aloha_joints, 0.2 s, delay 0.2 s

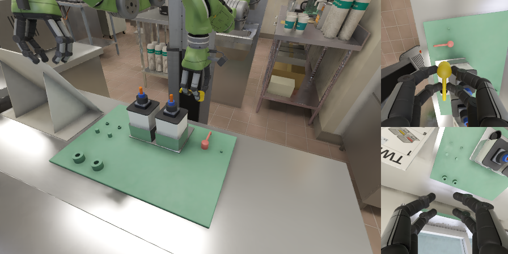R joints 28 -11 81 56 129 148 4, 510 -384 1154, 28 2 -96, -4 100 0, 33, tips 18 -24 147, 18 25 147, -18 24 146, -18 -24 147. L joints -27 -16 76 49 125 141 -58, 455 8 1034, 0 1 -100, 87 -50 0, 21, tips 18 18 146, 18 -19 146, -18 -10 143, -18 10 143. Torso joints 845. Base. Camera 1013 -21 1353, -77 2 -64, 0 100 4
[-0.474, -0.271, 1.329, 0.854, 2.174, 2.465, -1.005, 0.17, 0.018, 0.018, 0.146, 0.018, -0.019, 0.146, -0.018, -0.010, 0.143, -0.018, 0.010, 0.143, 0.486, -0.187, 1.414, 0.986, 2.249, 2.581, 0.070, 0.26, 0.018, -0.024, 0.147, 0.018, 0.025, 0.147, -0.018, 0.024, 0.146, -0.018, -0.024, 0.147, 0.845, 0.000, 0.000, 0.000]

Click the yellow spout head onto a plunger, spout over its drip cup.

[-0.633, -0.151, 1.438, 0.634, 2.160, 2.485, -1.464, 0.05, 0.018, 0.003, 0.139, 0.018, 0.004, 0.136, -0.018, 0.000, 0.139, -0.018, 0.000, 0.139, 0.487, -0.187, 1.414, 0.986, 2.250, 2.581, 0.070, 0.26, 0.018, -0.024, 0.147, 0.018, 0.026, 0.147, -0.018, 0.024, 0.146, -0.018, -0.024, 0.147, 0.845, 0.000, 0.000, 0.000]
